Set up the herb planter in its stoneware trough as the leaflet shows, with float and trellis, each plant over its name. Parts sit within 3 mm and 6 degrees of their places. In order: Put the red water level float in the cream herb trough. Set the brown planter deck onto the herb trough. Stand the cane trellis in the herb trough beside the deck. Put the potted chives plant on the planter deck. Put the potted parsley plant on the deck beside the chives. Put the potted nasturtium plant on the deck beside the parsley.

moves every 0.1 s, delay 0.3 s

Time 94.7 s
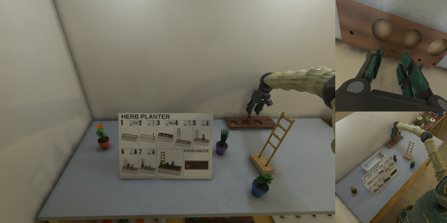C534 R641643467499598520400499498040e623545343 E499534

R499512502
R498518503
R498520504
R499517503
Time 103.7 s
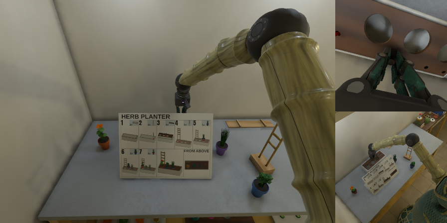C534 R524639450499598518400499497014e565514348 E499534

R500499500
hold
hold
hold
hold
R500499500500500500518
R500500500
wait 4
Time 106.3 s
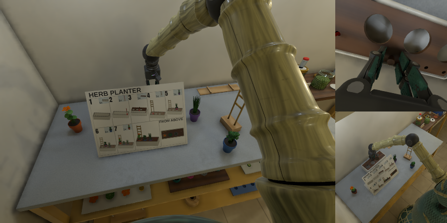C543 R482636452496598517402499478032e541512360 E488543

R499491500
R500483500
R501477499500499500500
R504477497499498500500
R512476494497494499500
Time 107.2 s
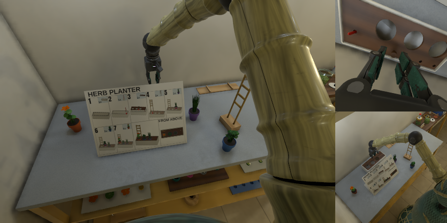C543 R485624450496599514404500471032e545505357 E488543

R555475473486475491540e539492493
R556475473487474489526e531488489
R556475472488474488500e525485486
R555475470489475487500e521482483
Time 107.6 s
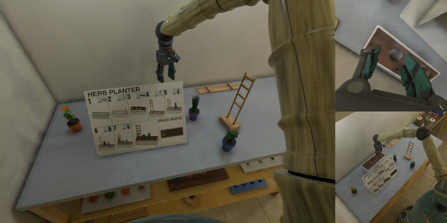C543 R502614442500600499416500446056e563501355 E488543

R555475469490474486500e518478480
R554476468491474484500e515475477
R553477466493473483500e513472473
R552477464495472482500e513469467
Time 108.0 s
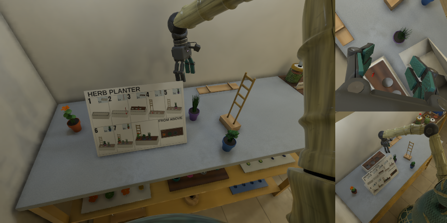C543 R527603430520597486443500418082e576494348 E488543

R551476462496472481500e513468462
R549477462498472481500e513467458
R546480464500472481500e513468456
R540484470501475484500e513474460
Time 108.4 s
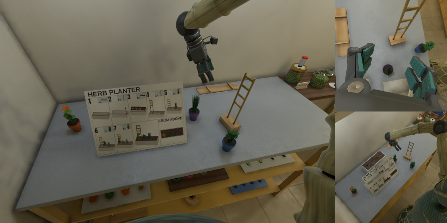C543 R550594415547588491481501402082e584482335 E488543

R533490478502480488500e512481467
R525496487502487492500e509490479
R517501494501493495500e506496490
R508502498500497497500e502499497
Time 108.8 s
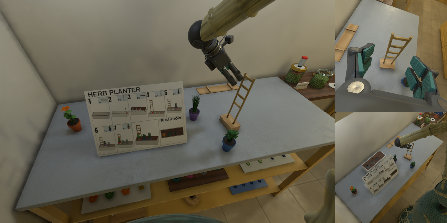C543 R572584400568572518525501403082e591469317 E488543

hold
hold
hold
R505505502
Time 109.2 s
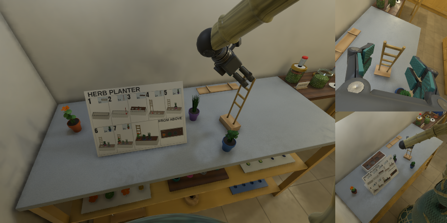C543 R578584397570567526535500406082e594466311 E488543

R511510504
R518515506
R521519507e510510510
R521519507e511511511
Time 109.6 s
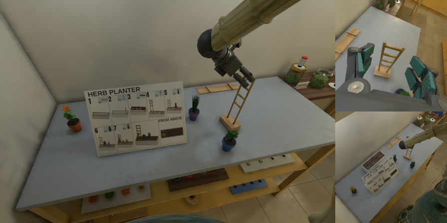C543 R579585397570567526535500406082e594466312 E488543

R519517507e509510509
R514513505e506508507
R509508503e504506505
R504504501e502503503
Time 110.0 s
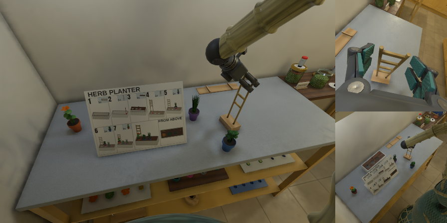C543 R589594401570567526535500406082e598470315 E488543

R501501500e501501501
Re500501500
R500499500500500499468
hold
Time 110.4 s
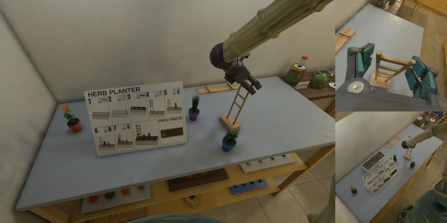C543 R592597402570567526535500406082e600473318 E488543

hold
hold
hold
hold
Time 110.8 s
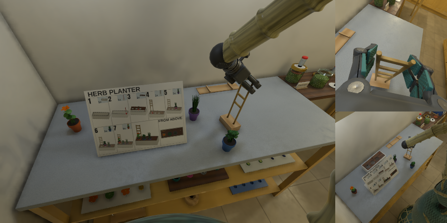C543 R593597402571566526535500406060e600473318 E488543

R499499500
R500493500
R500485500
R501477499e507492485
R501472500e508492483
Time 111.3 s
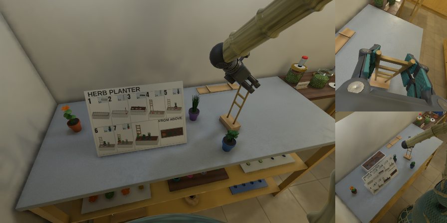C543 R593597402571566526535499406058e600472318 E488543

R501476500
R500483500
R499491500
hold
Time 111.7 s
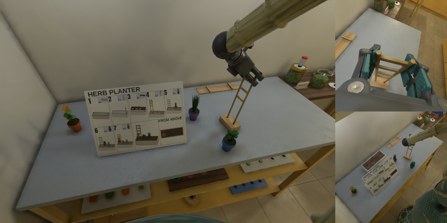C543 R593587402570566526535500406058e602470312 E488543

hold
hold
R496495504501499500500
R490489509501497500500
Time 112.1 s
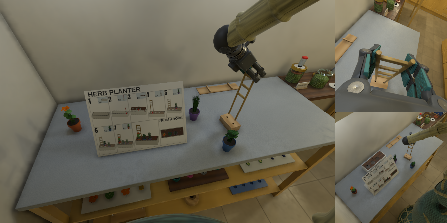C543 R593583402571566526535499406058e602468309 E488543

R480487516500494500500e495499502
R472488522500490500500e491500507
R464490528500487499500e486500510
R459489531501486499500e483501512
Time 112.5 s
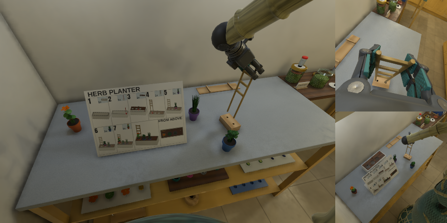C543 R590580405570566529538500407058e601467309 E488543

R455490531501485500500e483502512
R454490529501485500500e484502511
R453491527501484500500e484503511
R452491525501484500500e485502510
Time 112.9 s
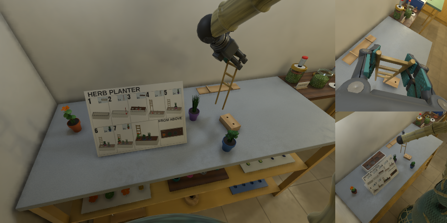C543 R574576418564565541554500416058e595468313 E488543

R450490523501484500500e484502509
R449490521501484500500e484502509
R448491518501484500500e485503509
R447492516501485500500e485503509
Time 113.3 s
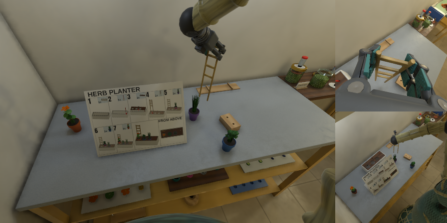C543 R556573428555565553570500429058e587469318 E488543

R447493515501485500500e484503508
R447494513501485500500e484503508
R446494510501485501500e484503508
R445494509501485501500e484503508
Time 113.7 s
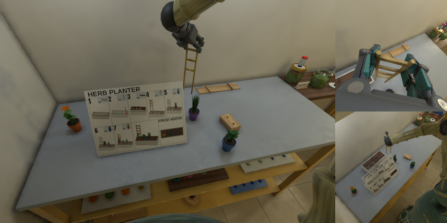C543 R533569436542564565584500446058e579470323 E488543

R445495508501485500500e483505509
R445496507501485500500e483506509
R445496506501485500500e483506509
R445497505501485500500e483507510
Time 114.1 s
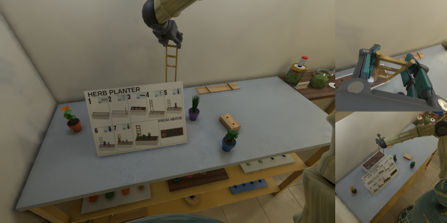C543 R510566442526563573594500466058e571471327 E488543

R445497505501484501500e483508510
R444498505501484501500e484509511
R446499505501484501500e485510512
R449500505501485500500e485511512
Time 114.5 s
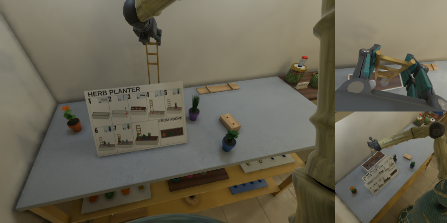C543 R483564445508562578599500490058e563474331 E488543

R457502504501487500500e487511511
R467506502501489501500e490510510
R479512501501493501500e493509508
R490518500500497501500
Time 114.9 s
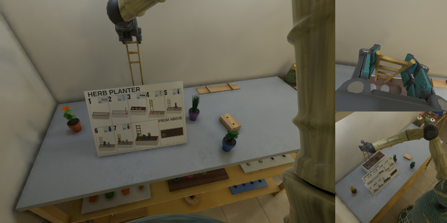C543 R460564447491562578599500512058e555479336 E488543

R497519501
R500516500500499500500
R500509499
hold
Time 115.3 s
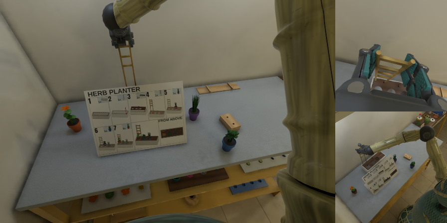C543 R452570447483561577598501520058e551483340 E488543

hold
hold
hold
R500501500
R499503500
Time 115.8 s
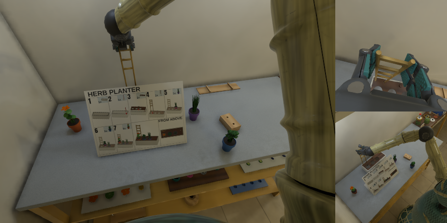C543 R452573448483561577598501521058e550484341 E488543

R499505501
R499506501
R499505500
R499505500
R500505500
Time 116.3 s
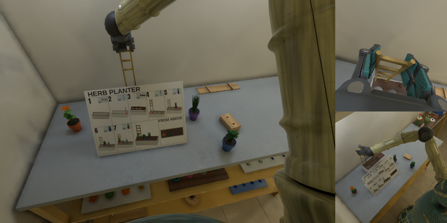C543 R452575448483561577598501521058e549484341 E488543

R500505500e501504504
R500505500
R500506500
R499505499
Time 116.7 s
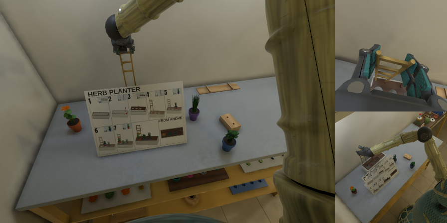C543 R452577448483561577598501521058e549485342 E488543

hold
hold
hold
R500506500
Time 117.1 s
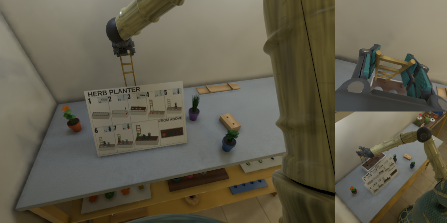C543 R451580448483561577598501521058e549486343 E488543

R500514500
R500520500
R500521500e497509508
R500519500e498510508
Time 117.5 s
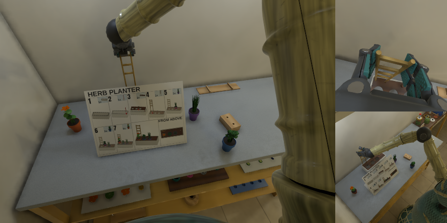C543 R451582448483561577598501521058e548487344 E488543

R500516500e498509507
R499514499e497507505
R499511499e498505504
R500510499e498505504
